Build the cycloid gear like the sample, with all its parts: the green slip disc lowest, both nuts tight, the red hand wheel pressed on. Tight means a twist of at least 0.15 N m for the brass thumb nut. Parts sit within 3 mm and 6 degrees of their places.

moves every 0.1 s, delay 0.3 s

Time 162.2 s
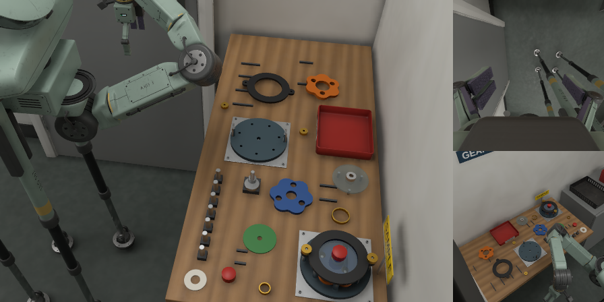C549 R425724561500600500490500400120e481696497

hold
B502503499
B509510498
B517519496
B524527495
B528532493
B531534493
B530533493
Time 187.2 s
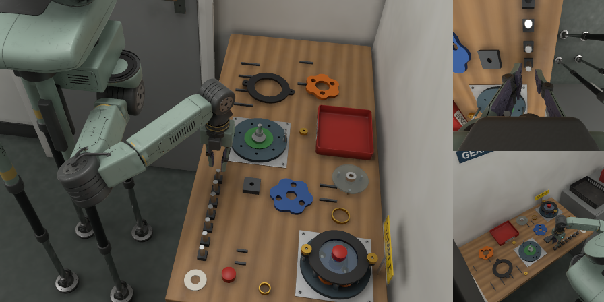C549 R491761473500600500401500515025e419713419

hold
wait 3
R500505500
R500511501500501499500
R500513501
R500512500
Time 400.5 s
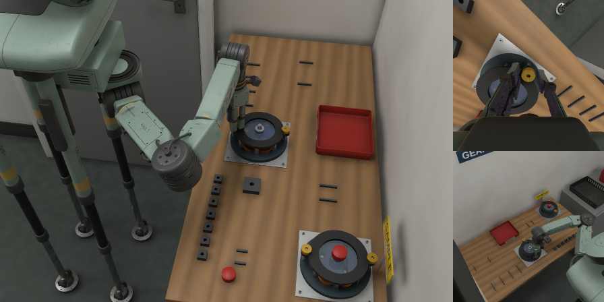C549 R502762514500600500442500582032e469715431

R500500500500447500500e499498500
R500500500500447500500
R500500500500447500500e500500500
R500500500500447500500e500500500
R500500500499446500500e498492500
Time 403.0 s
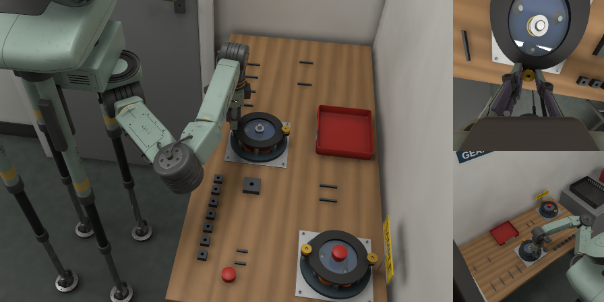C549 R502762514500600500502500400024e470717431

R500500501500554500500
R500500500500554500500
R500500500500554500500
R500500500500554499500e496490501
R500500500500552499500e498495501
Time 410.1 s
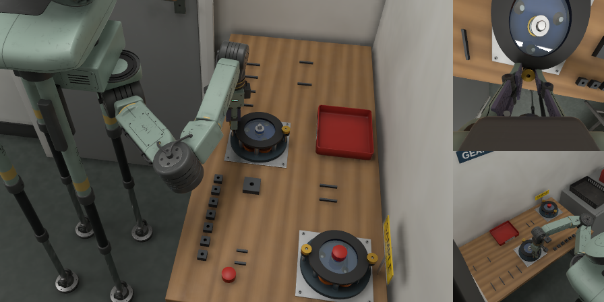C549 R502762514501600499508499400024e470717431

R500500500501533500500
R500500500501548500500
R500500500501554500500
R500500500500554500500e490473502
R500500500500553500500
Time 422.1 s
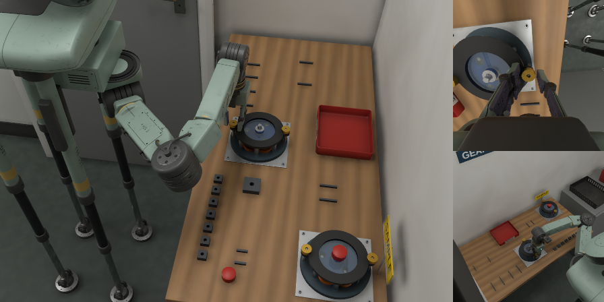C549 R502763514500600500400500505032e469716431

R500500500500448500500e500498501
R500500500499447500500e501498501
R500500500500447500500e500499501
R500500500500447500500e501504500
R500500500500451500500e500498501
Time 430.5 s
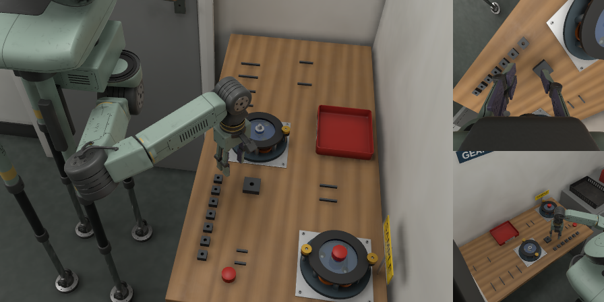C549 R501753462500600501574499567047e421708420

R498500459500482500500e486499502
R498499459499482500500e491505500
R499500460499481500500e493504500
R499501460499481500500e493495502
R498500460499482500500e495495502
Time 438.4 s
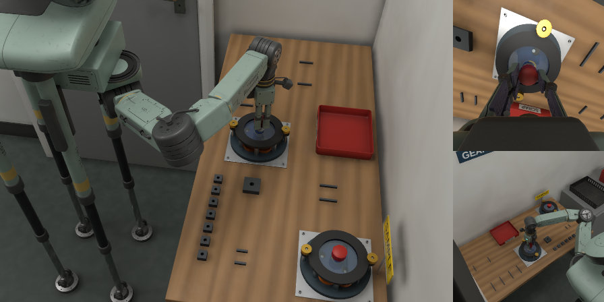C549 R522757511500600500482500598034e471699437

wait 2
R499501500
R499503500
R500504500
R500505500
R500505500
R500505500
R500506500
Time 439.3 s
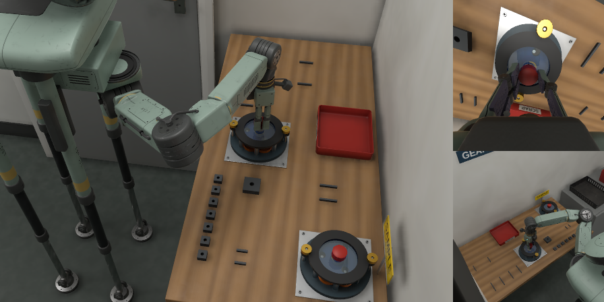C549 R522758511500600500482500598034e471700437

R500506500
R500506500
R500505500
R500504500
hold
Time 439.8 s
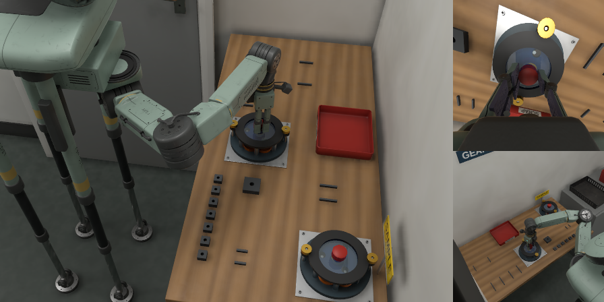C549 R522761511500600500482500598034e471701437

hold
R500501500
R500499500
R500498500
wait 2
R500498500500500500515
R500498500500500500508
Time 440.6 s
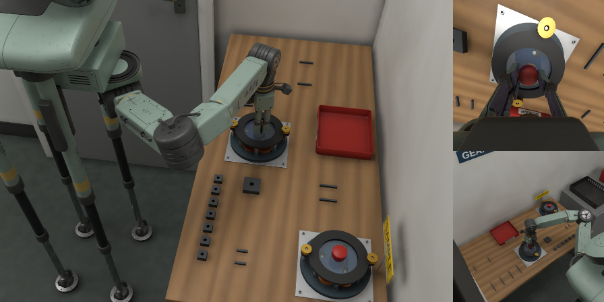C549 R522762511500600500482500598034e471701437

hold
hold
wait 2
R500492500500500500540
R500481500500500500540
R500470499500500500540
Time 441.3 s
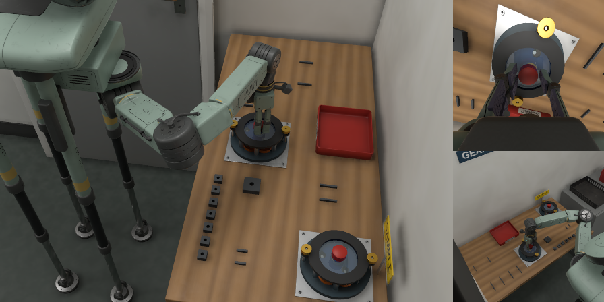C549 R522762511500600500482500598042e471701437

R500463499500500500540
R500462500500500500540
R499468501500500500540
R500477500500500501540
R500485500500500501540
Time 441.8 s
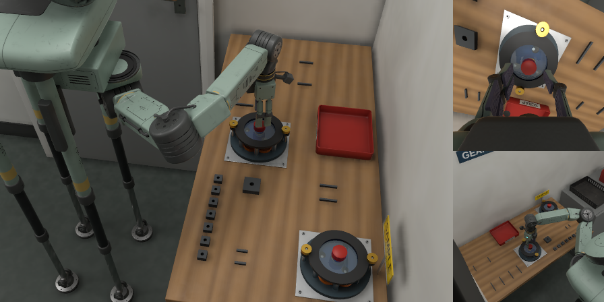C549 R522749511500600500482500598062e469696438

R500493500500500500532
hold
R500500500
hold
hold
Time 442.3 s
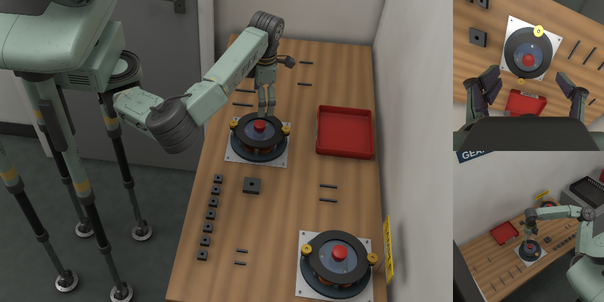C549 R522738511500600500482500598105e468691440

hold
hold
hold
hold
hold
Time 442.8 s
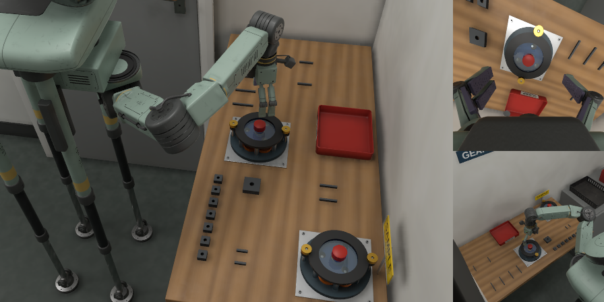C549 R522738511500600500482500598120e468691440

hold
hold
hold
hold
hold
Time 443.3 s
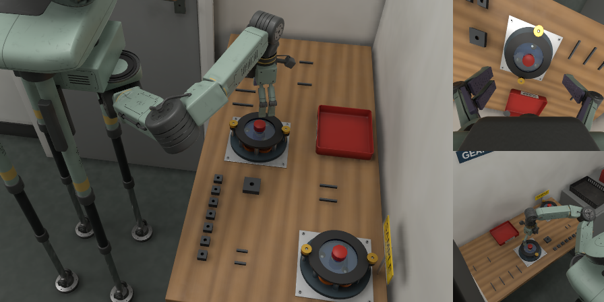C549 R522738511500600500482500598120e468691440

done
